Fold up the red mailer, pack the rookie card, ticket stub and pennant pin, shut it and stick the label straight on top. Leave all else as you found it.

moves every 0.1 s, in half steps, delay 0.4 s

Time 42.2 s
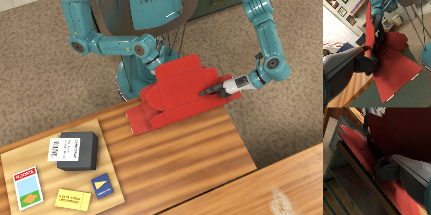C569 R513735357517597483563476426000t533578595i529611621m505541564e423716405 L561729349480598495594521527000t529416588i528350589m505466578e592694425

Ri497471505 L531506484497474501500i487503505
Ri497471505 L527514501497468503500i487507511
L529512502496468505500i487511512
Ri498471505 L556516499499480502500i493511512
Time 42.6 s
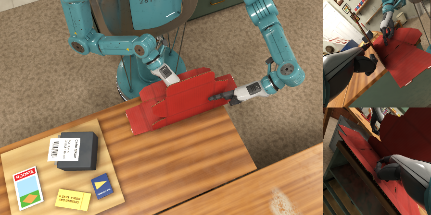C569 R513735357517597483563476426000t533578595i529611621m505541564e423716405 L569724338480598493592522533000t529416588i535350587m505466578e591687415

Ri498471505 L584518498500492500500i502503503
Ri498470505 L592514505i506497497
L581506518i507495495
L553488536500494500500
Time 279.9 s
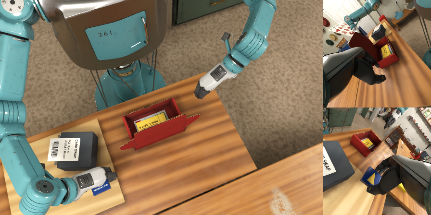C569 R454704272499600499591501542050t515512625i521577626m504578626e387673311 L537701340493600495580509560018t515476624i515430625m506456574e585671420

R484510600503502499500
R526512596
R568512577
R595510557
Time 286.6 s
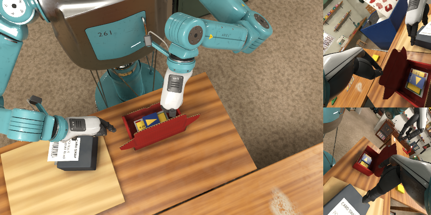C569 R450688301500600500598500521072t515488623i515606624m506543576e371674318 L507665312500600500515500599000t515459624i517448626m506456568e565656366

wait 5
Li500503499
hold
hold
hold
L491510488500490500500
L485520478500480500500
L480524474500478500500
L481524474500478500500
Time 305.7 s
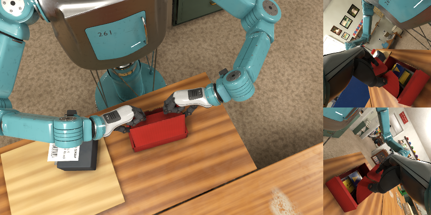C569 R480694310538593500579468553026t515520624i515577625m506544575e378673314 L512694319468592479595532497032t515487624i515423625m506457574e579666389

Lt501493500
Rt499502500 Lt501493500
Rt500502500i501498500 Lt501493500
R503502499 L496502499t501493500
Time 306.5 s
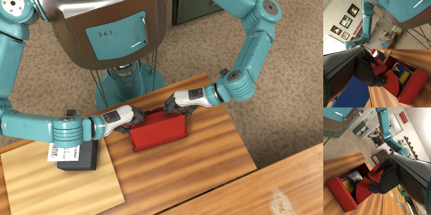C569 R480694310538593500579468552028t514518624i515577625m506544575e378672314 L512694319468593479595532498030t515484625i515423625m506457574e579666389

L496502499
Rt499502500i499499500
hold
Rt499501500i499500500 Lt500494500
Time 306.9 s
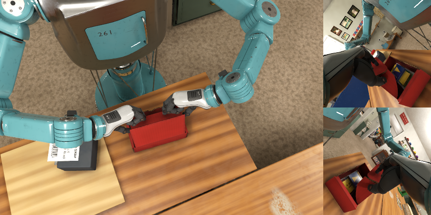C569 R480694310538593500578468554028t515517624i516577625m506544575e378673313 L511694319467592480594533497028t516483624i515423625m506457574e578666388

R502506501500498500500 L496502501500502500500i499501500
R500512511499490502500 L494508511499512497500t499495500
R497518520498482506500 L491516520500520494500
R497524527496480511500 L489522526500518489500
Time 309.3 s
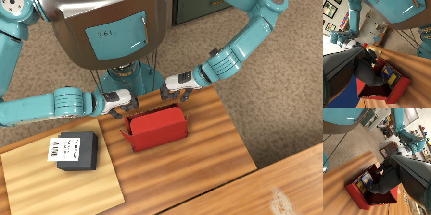C569 R472692321520597489588487546027t515517624i515577625m506543574e374667313 L512692333489597480599513508028t515483625i515423625m506457574e584659396

R517480447500536500500 L513480445501464503500
R520494443500534500500 L510494440501464503500
R521504446501534498500 L508504441499466502500
R520510450501534498500e517500493 L508510446500466500500
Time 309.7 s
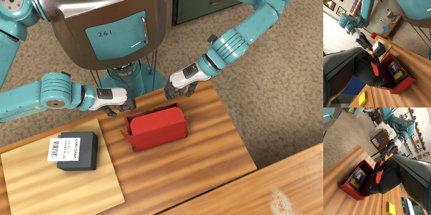C569 R473682314517598486597486521027t515517624i515577625m506543574e374662311 L515682327493598479593514533028t515483625i515423625m506457574e585654396

R518512453501532498500 L506514451499468502500
R511524468499520491500 L505524468495480507500
R503540484497506484500 L505540485489494513500e507524524
R499544497496498482500 L503544497486502514500
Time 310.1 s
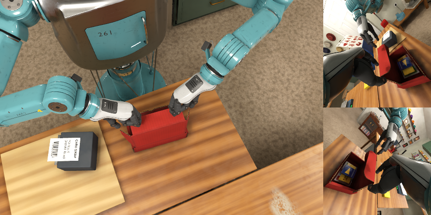C569 R477682303513598483599486496027t515517624i515577625m506543574e379662309 L518682315497598479582514556028t515483625i515423625m506457574e583654391

R497538501497496484500 L501538503488504511500
R499524502497496490500 L499524502494502506500
R500510500 L500510500497502503500
hold
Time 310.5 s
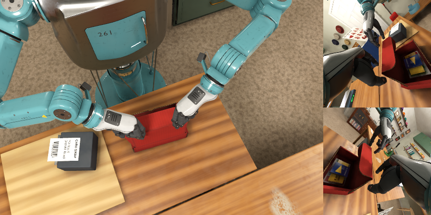C569 R479690299522596481596475489028t515517624i515577625m506543574e376667312 L518690310491596472576525560028t515483625i515423625m506457574e583658394

hold
hold
R504502508501506498500 L494500504502492501500
R510502514501512498500 L486500510501486503500
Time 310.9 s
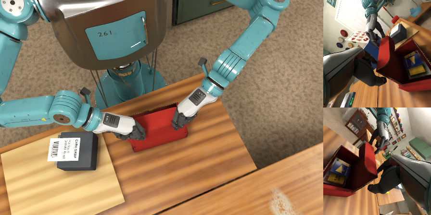C569 R479692299525595480596473490028t515517624i515577625m506543574e373669314 L518692310488595470576528559028t515483625i515423625m506457574e584660396

R514502515501508498500 L483502511
R514500514501500498500 L483502507497500501500
R512502515499492496500 L483504507495508502500
R509506518497488490500t501502500 L481506510494512506500
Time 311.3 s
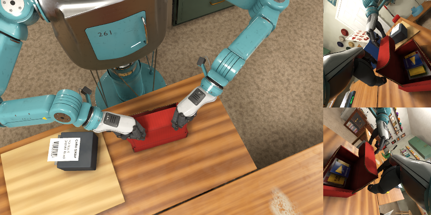C569 R480692300525595480595472486028t515517624i515577625m506543574e374671314 L517692311489595470573528563029t515484625i515423625m506457574e584660396

R500510523496486486500t502503500 L487510519492512510500t502497499
R493514527496486486500 L491516525490514511500t503496499
R490520528498486487500t502504500 L494520530490516511500
R490522528498484487500 L493522532492516512500t504495500
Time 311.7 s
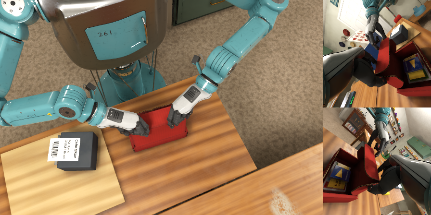C569 R482693303529594480594469490031t514514625i515577625m506543574e375672315 L514693313486594467574532559031t513486625i515423625m506457574e584662397

R490524528500482489500t503504500i501500500 L492524529495518509500
R493524525501484492500t503505500 L493524527495516507500t503495500
R497516516499490496500 L495516515497510503500
Rt502505499 L498508506499504502500t502495500i499500500
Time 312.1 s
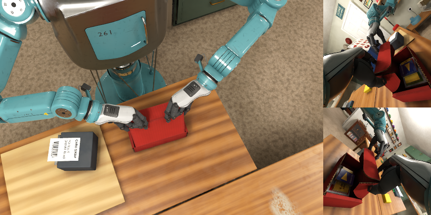C569 R480696309540590482591459501030t514515625i515577625m506543574e368674319 L512696318476590463577541549030t514485624i515423625m506457574e585664404

Rt502505499 Lt502495500
Lt502494500
hold
Rt502505500 Li501500500
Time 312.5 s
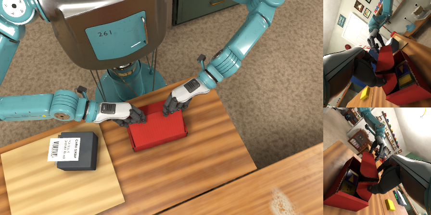C569 R479698313544588485590456508029t515516625i515577626m506543574e365674321 L511698322471588463579544542030t515485624i515423625m506457574e585666407

hold
Ri499500500 Lt501495500
hold
Rt502505500 Li500501500
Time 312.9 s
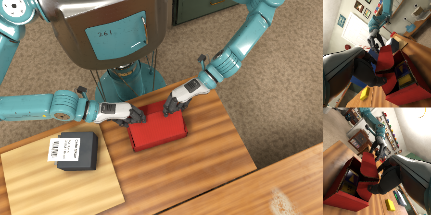C569 R479699313544588485590456508029t515516624i515577625m506543574e365674321 L511699322470588463579544542029t516484624i515423625m506457574e585666407

Lt501495500
Rt502505500
Ri501500500
hold
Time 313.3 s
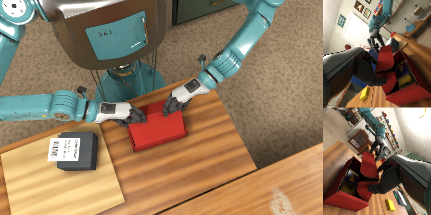C569 R479699313544588485590456508029t515516624i515577625m506543574e365674321 L511699322470588463579544542029t516483624i515423625m506457574e585666407

hold
R497512509501492498500 L494512511499508502500
R493524519501484498500 L493522521499514504500
R495528521501482498500 L492528523499516502500
R496526518501486498500i500499500 L493526519500514500500t501496500
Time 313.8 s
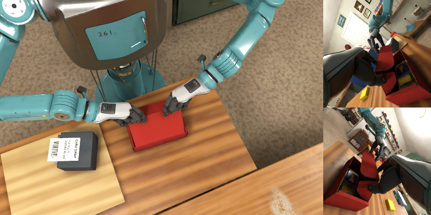C569 R479699313544588485590456508028t515517624i515577625m506543574e365674321 L511698322470588463579544542028t516483625i515423625m506457574e585666407

R495514513500500506500 L495516513502502494500
R495504509500514513500 L499504508506486489500
R496494505498522516500 L502494507507478486500e510466495
R497492501498522516500 L500490506508480484500
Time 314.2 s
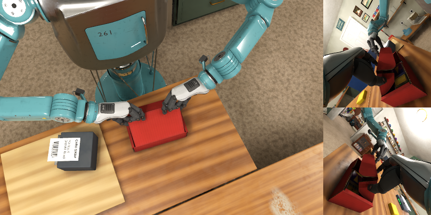C569 R478703316547588489588455516028t515517625i515578625m506543574e363672322 L510703326467588465582545535028t515483625i515423625m506457574e584669409

R498496499500516511500t500503499 L499480510512488479500t500497499
L497470516516498474500i500502500
Ri500498500 L491472525514506473500
Rt500501500 L484486533512510472500i500501500
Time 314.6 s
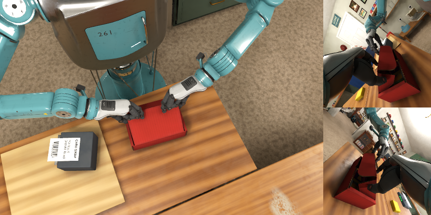C569 R477703318538591485593463509027t516518625i515578625m506543574e365675322 L510703328477591466582537544028t515482625i515422625m506457574e586664408

Rt500499500 L482510534509510474500t500499500i500499500
R500500500i500500499 L481526529508508477500t500501500
Rt500498501i500501500 L488532515505504487500t500502500
Rt500498501 L493528502t500503500
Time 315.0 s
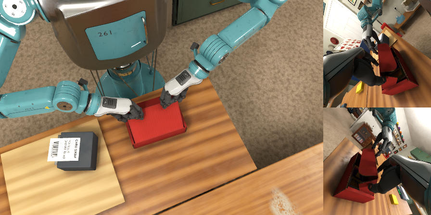C569 R476703317534593483594466504025t516520624i515577626m506543574e366676322 L509698332494597475586518547025t515481624i515424625m506457574e586660402

L498524493
Rt500499500 L501518490
L504516489
L504514489
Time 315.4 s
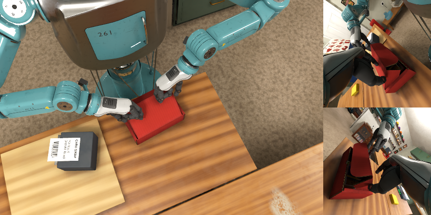C569 R476703318534593483594466504027t516518624i515577625m506543574e366676322 L507703337506598479590504544027t515481624i515423625m506457574e584661398

L503510492i501500500
hold
Li501500501
Li501500501
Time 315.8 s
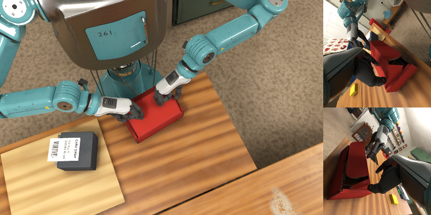C569 R476703318534593483594466504028t515517625i515577625m506543574e366676322 L507706335505598479590504544028t515483624i515423625m506457574e583663397

hold
R499492504500494506500
R494476511500484517500
R494466517502478524500e525452460
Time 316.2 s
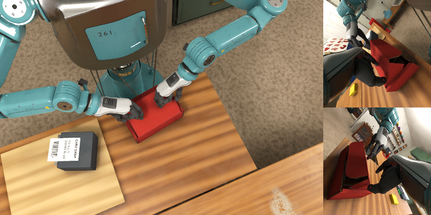C569 R476703318534593483594466504028t515517625i515577625m506543574e366676322 L507706334505598479590504544028t515483624i515423625m506457574e583663397

R494466523503476527500
R494472528503476527500
R497478533503474529500 Li501499500
R503484535503474529500
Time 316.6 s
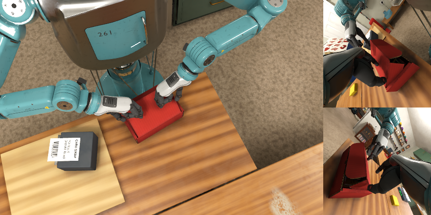C569 R475700319528595485596473511028t515517625i515577626m506543574e369670317 L507706334505598479590504544028t515483624i515423626m506457574e583663397

R506492536503474529500 Li501499499
R506498538503480522500
R503506539502488513500
R501514539
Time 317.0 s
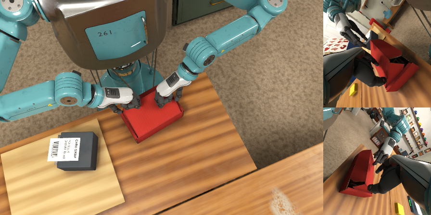C569 R474695325511599490596492528028t515517625i515577626m506543574e379664310 L507706334505598479590504544028t515483624i515423626m506457574e583663397

R501520534499498502500
R500524530
R501524526 Li500501501
R502526520496502499500
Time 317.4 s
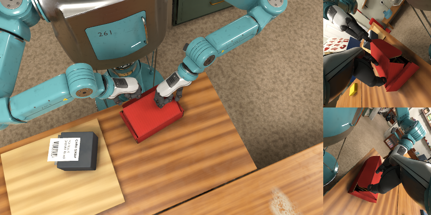C569 R474695333499600491592505540028t515517625i515577626m506543574e387663307 L507707334505598479590504544028t515483624i515422625m506457574e583663397

R505530510491504495500 L500502500
R507528498489502494500
R508522488492502497500
R510516484
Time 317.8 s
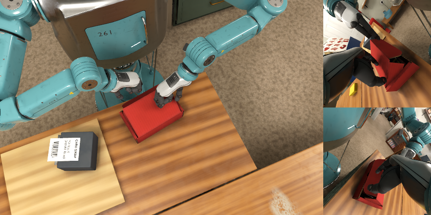C569 R474700339498600491592505540028t515517625i515577626m506543574e388666308 L507707334505598479590504544028t515483624i515423625m506457574e583663397

R509514486
R507512487
R507508487
R506506489
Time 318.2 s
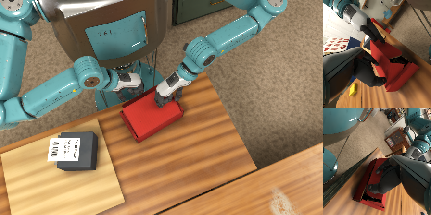C569 R476705338500599485592505538028t515517625i515577625m506543574e388669309 L507707334505598479590504544028t515483624i515423626m506457574e583663397

Li501500500
R501502496500500500500m500501500
Ri499501500
hold
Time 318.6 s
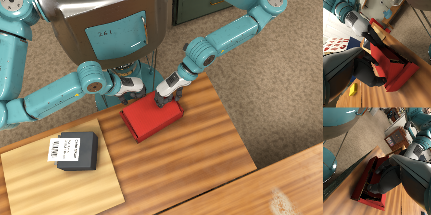C569 R477707336500599485592505538028t515517625i515576625m506543574e389670309 L507707334505598479590504544028t515483624i515423626m506457574e583663397

R501502498 L500502500503500499500
R497514501 L494506504507494492500
R494526506500500500500 L489512507512490485500
R494526506 L489512507514490486500
R497518503i500501500m500500501 L492512506514494490500
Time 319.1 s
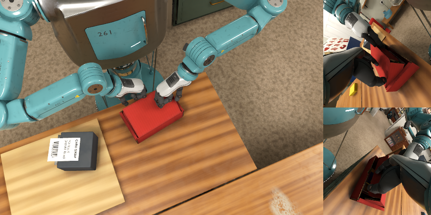C569 R477707336501599485592505538028t515517625i515576625m506544574e389670309 L507707334506598480590504544028t515483624i515423625m506457574e583663397

R498514506 L494512506513496494500
R495512507 L495512507510496495500
R492504510 L495512507507498498500
R490492509 L498512506
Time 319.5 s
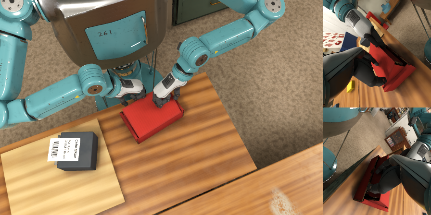C569 R476711337501599485592505539028t515517625i515577626m506544574e387672311 L506708335515598487587493549028t515483624i515423625m506457574e580663390

R490474503 L499512504
R492464493501498503500 L499512502
R493472466505494510500 L499514502
R497486444507492515500i500499500 L499514504
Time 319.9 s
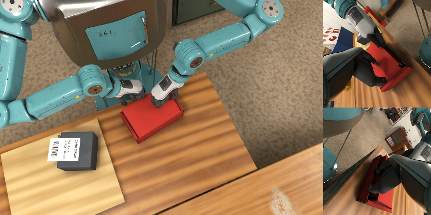C569 R475713339501599485592505538029t515517625i515577625m506544575e386673311 L505710336517598493585489551028t515483624i515423625m506457574e579664388

R498494457507494511500 L499510502
L499506502
Le501494496
hold
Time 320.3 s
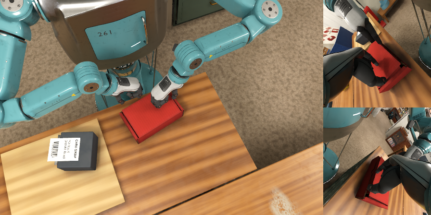C569 R473707334497599487591508541029t515517625i515578625m506544575e386667309 L505712336517598493585489551028t515483624i515423625m506457574e579665388

hold
Li500499500
R503512497
R505530491e501506504
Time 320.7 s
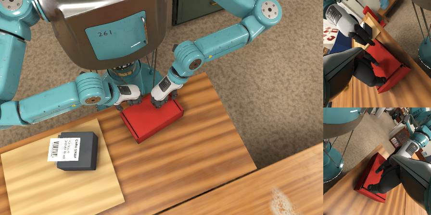C569 R473707331494599489590510543028t515517625i515577625m506544575e387667308 L505712337517598493585489551028t515483624i515424625m506457574e579664388

R505540491 L500506500
R501532496 L500510500i501499501
R501524498 L502514501
R501520498 L500510500
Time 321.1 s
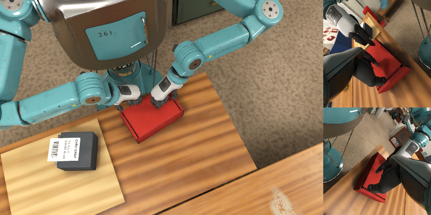C569 R473708330494599489590510543028t515517625i515577625m506544575e387668309 L505712337517598493586489551028t515483624i515423625m506457574e579664388

R500514500i500501500 L500508500
hold
Li500498500
Ri500503501
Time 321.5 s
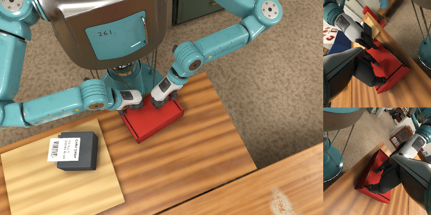C569 R474714330494599489590510543028t515517625i515576625m506544575e386670310 L505714337517598493586489551028t515483624i515423626m506457574e579664389

Ri500504501
hold
hold
R498506499t500501500i500501500 L503502499i501497500
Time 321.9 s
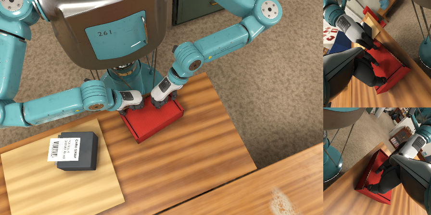C569 R474715330495599489590509543027t515517625i515575625m506544575e386670310 L505714337516598493586489551028t515483624i515424625m506457574e579665389

R498502499t500505500i500496500m500500499 L503498499
R498498499t500510499i501491499m500500497 L500494500
R498494499t500514498i501486498 L500490500
R498490499t500513497i501487497m500500497 L501488498i500501500
R500484500t500495501i499505501m500500502 L502486501i499502500
R497464497 L513472507500498511500
R491446495502502501500 L527458514501498522500
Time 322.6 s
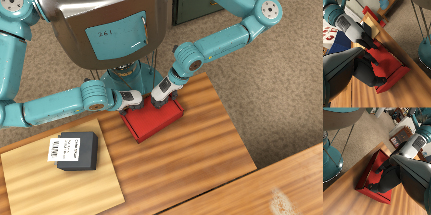C569 R474714330494599489590510543018t516523624i516570625m506544573e386670310 L505713337517598494586489550029t515483624i516421625m506457574e579664388

R486454491504514501500 L544460526499498527500
R481476489508528501500t500499500 L556474534499496527500
R477488486510536501500 L557488537501496528500
R477490486510536501500 L550496532500498525500
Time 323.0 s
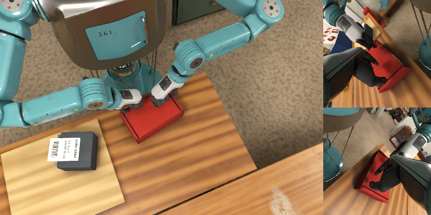C569 R473709329494599489590510543019t515523624i515571625m506543574e386666308 L506708338512599494586493551028t515483624i515423625m506457574e582661394

R479490486510536501500 L530500517498498516500
R477490486510536501500 L511500506
R476490485509536499500 L500500500502500501500
R477490486509536499500
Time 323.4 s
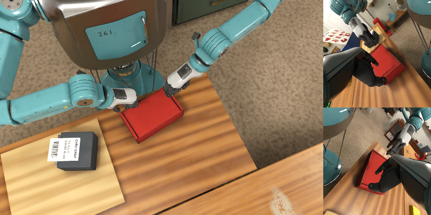C569 R469703327492600496597509524021t515521625i515572625m506544574e380664310 L516703345492599493584510553028t515483624i515423625m506457574e589657415

R477488488510536501500
R477488486510536501500
R476490485510536501500
R475490487510536501500
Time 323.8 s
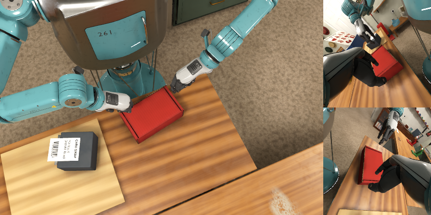C569 R465701324492600505600508499021t515521625i515572625m506544574e373663312 L518703346488599492583515553028t515483624i515423625m506457574e589656417

R475490487510538501500
R476490485510538501500e473482510
R476490485508536501500
R476490485508536501500
